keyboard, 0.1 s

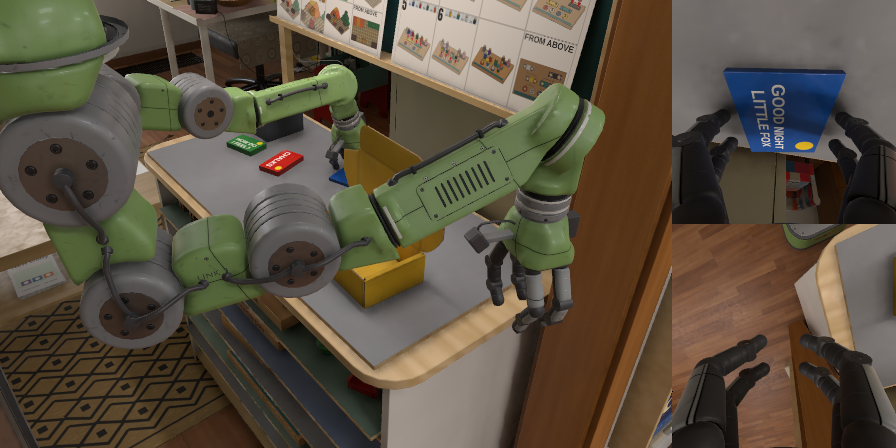R 229 533 585, 0 100 0, -28 0 96, 35, tips 19 -26 147, 18 26 146, -18 25 146, -18 -26 146. L 46 688 1246, 22 93 30, -80 0 60, 117, tips 18 65 146, 18 -68 146, -18 -64 147, -18 64 147. Base. Camera 718, -1 56 83, 100 2 0

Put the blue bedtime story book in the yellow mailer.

L> x24 index 0 2 0 middle 0 2 0 ring 0 -3 0
